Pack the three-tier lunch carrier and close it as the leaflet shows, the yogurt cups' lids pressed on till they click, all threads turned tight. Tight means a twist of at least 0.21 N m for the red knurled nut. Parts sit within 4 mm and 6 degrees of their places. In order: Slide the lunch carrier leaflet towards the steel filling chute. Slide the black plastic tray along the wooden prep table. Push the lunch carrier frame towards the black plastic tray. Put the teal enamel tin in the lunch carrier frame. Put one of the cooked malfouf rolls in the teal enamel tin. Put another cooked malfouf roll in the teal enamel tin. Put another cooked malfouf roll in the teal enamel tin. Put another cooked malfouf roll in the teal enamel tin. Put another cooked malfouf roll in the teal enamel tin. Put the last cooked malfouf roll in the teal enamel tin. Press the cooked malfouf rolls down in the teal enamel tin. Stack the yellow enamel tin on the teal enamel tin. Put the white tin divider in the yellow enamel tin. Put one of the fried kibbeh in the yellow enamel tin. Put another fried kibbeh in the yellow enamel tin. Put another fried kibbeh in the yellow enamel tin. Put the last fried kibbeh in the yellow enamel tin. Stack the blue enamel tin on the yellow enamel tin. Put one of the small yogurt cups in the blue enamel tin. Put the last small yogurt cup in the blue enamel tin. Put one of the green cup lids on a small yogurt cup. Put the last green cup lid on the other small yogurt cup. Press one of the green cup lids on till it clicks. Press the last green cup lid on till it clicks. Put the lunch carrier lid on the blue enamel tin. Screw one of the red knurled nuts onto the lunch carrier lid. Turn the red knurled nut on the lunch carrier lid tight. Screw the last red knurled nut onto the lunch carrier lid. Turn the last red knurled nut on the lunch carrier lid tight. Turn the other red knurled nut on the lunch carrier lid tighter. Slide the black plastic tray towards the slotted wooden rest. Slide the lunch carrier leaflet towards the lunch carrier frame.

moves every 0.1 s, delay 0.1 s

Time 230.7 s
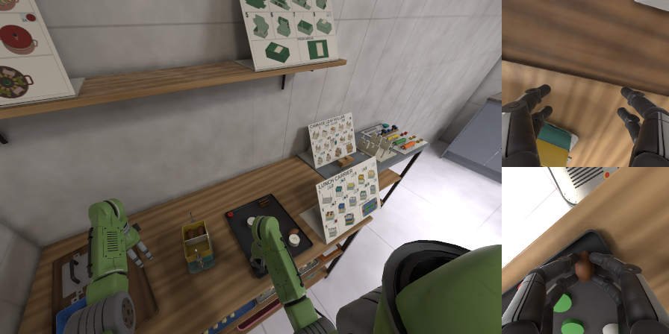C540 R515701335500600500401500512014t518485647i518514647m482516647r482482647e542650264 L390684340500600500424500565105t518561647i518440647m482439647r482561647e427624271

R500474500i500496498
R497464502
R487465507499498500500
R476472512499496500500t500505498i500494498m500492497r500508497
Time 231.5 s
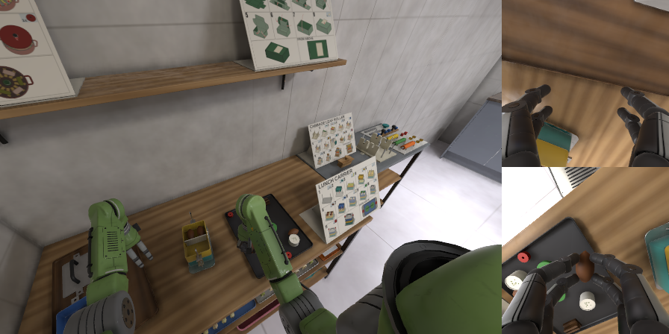C540 R498680345500600500400500503013t518485646i518515646m482516647r482482647e530641282 L390684340500600500424500565105t518561647i518440647m482439647r482561647e427624271

R460482520500494501500
R465484518501495501500
R475488513501496501500
R485492507
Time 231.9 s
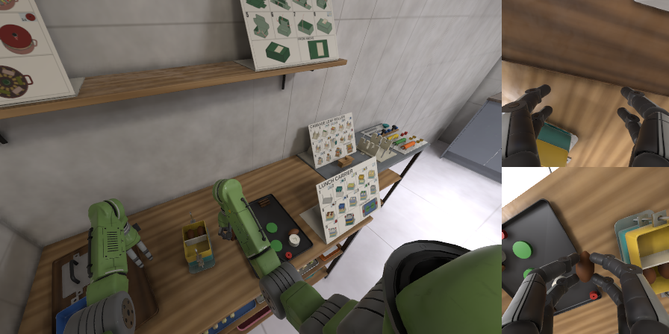C540 R481673354501600500400501495013t518485646i518515646m482516647r482482647e521634293 L391684339500600500424500565105t518561647i518440647m482439647r482561647e427624271

R495496502
R500498500
hold
hold
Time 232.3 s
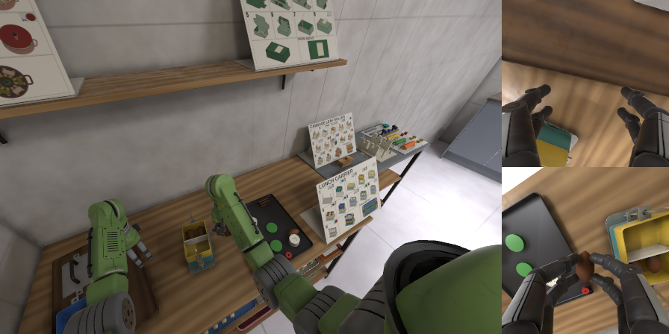C540 R479672355500600500400500494013t518485646i518515646m482516647r482482646e519633294 L391684339500600500424500565105t518561647i518440647m482439647r482561647e427624271

B500500501
R501499499500499500500 B503501511
B508502528
B512502544
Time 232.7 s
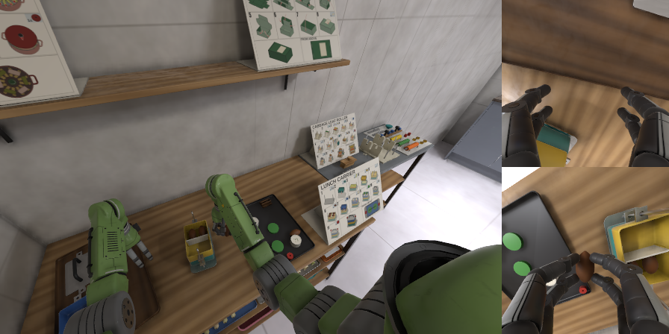C540 R478671356500600500400500493013t518485646i518515646m482516647r482482646e520634294 L390684340500600500424500565105t518561647i518440647m482439647r482561647e427624272

B514503551
B513503548
R500500499 B509503534
B504501516
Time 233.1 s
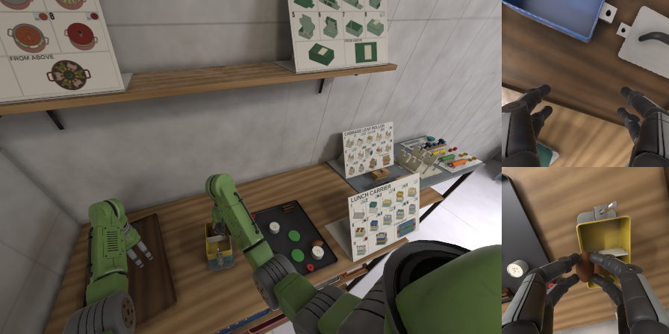C540 R479672355500600500400500493013t518485646i518515646m482516647r482482646e521633293 L391685339500600500424500565105t518561647i518440647m482439647r482561647e429624271

hold
hold
hold
hold
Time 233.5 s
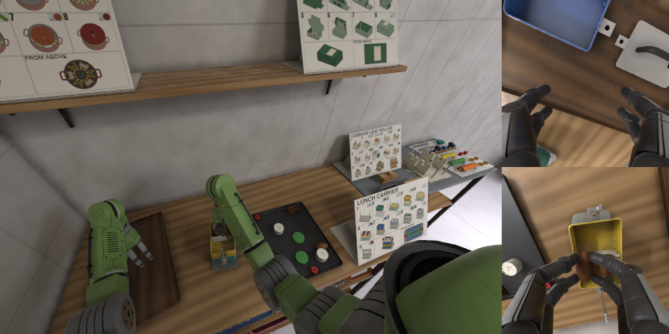C540 R479671355500600500400500493013t518485646i518515646m482516647r482482646e519634294 L391684339500600500424500565105t518561647i518440647m482439647r482561647e427624271

hold
hold
hold
hold
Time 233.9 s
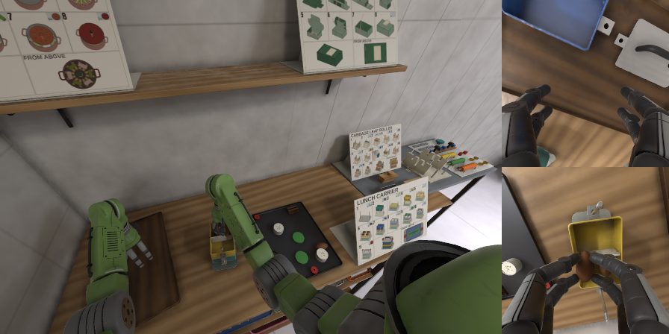C540 R479672355500600500400500493013t518485646i518515646m482516647r482482646e520633294 L391684339500600500424500565105t518561647i518440647m482439647r482561647e427624270

hold
hold
hold
hold
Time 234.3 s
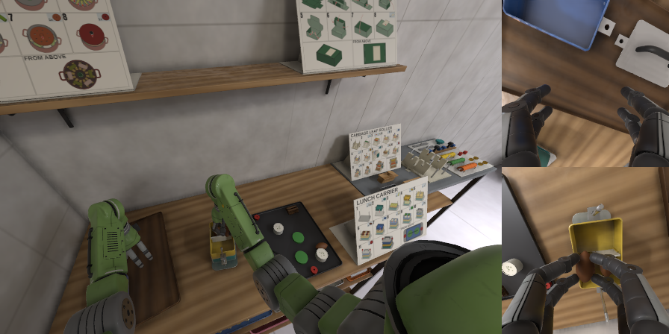C540 R478672356500600500400500493013t518485646i518515646m482516647r482482646e519634294 L390684339500600500424500565105t518561647i518440647m482439647r482561647e427624271

hold
hold
R498500494500499500500
R494501489500497500500
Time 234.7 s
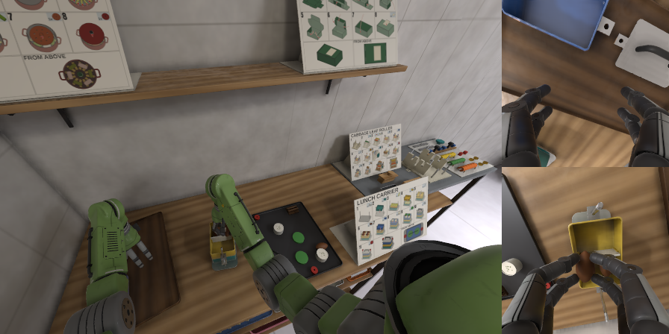C540 R478672355500600500400500492013t518485646i518515646m482516647r482482646e519634294 L391684339500600500424500565105t518561647i518440647m482439647r482561647e427624270

R488503483500495500500
R484504478500495500500
R486504480500495500500
R491502487
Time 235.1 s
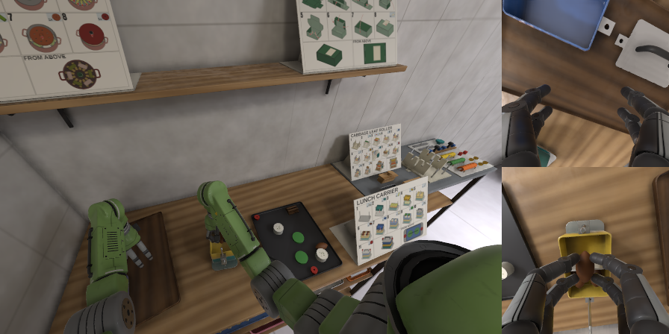C540 R472674347501600500401501485013t518485646i518515646m482516647r482482646e518635290 L391684339500600500424500565105t518561647i518440647m482439647r482561647e427624271

R497500493500498501500
hold
hold
hold
